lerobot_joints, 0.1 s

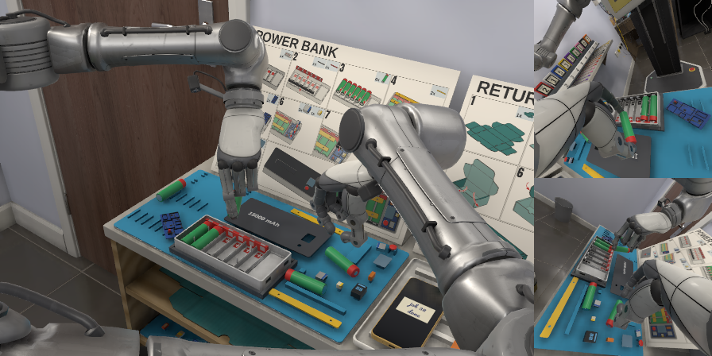R joints 58 53 -49 102 92 -65 -25, 651 -155 83, 0 0 -100, 21 98 0, 5, tips 17 36 122, 19 66 124, 7 47 80, -11 44 72. L joints 78 31 -65 73 119 -90 -87, 632 37 78, 0 -1 -100, 79 61 0, 41, tips 12 -11 134, 16 -87 135, 7 -48 68, -11 -46 61. Torso joints 652. Base. Camera 65 -489 604, 66 53 -53, 63 -78 0
{"right_j1.pos": 57.5, "right_j2.pos": 53.2, "right_j3.pos": -49.4, "right_j4.pos": 102.1, "right_j5.pos": 92.3, "right_j6.pos": -65.2, "right_j7.pos": -25.4, "right_grip.pos": 4, "right_thumb_x.pos": 17.2, "right_thumb_y.pos": 35.7, "right_thumb_z.pos": 122.0, "right_index_x.pos": 18.7, "right_index_y.pos": 65.9, "right_index_z.pos": 124.1, "right_middle_x.pos": 6.8, "right_middle_y.pos": 46.9, "right_middle_z.pos": 80.4, "right_ring_x.pos": -10.7, "right_ring_y.pos": 43.5, "right_ring_z.pos": 71.8, "left_j1.pos": 78.1, "left_j2.pos": 31.5, "left_j3.pos": -65.4, "left_j4.pos": 72.8, "left_j5.pos": 119.1, "left_j6.pos": -90.0, "left_j7.pos": -87.0, "left_grip.pos": 39, "left_thumb_x.pos": 12.0, "left_thumb_y.pos": -10.5, "left_thumb_z.pos": 134.0, "left_index_x.pos": 16.1, "left_index_y.pos": -86.9, "left_index_z.pos": 135.1, "left_middle_x.pos": 6.8, "left_middle_y.pos": -48.3, "left_middle_z.pos": 67.7, "left_ring_x.pos": -10.9, "left_ring_y.pos": -45.9, "left_ring_z.pos": 60.6, "t1.pos": 651.5, "forward.pos": 0.0, "left.pos": 0.0, "turn_left.pos": 0.0}

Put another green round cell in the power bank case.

{"right_j1.pos": 57.7, "right_j2.pos": 53.2, "right_j3.pos": -49.4, "right_j4.pos": 102.2, "right_j5.pos": 92.4, "right_j6.pos": -65.3, "right_j7.pos": -25.2, "right_grip.pos": 4, "right_thumb_x.pos": 17.0, "right_thumb_y.pos": 35.8, "right_thumb_z.pos": 121.6, "right_index_x.pos": 18.5, "right_index_y.pos": 65.3, "right_index_z.pos": 124.0, "right_middle_x.pos": 6.6, "right_middle_y.pos": 47.3, "right_middle_z.pos": 80.2, "right_ring_x.pos": -10.3, "right_ring_y.pos": 42.9, "right_ring_z.pos": 71.5, "left_j1.pos": 78.5, "left_j2.pos": 29.5, "left_j3.pos": -66.3, "left_j4.pos": 75.3, "left_j5.pos": 119.0, "left_j6.pos": -96.9, "left_j7.pos": -95.5, "left_grip.pos": 25, "left_thumb_x.pos": 13.0, "left_thumb_y.pos": -20.5, "left_thumb_z.pos": 133.0, "left_index_x.pos": 17.0, "left_index_y.pos": -78.7, "left_index_z.pos": 135.0, "left_middle_x.pos": 6.8, "left_middle_y.pos": -48.3, "left_middle_z.pos": 67.6, "left_ring_x.pos": -10.9, "left_ring_y.pos": -45.6, "left_ring_z.pos": 60.3, "t1.pos": 649.3, "forward.pos": 0.0, "left.pos": 0.0, "turn_left.pos": 0.0}
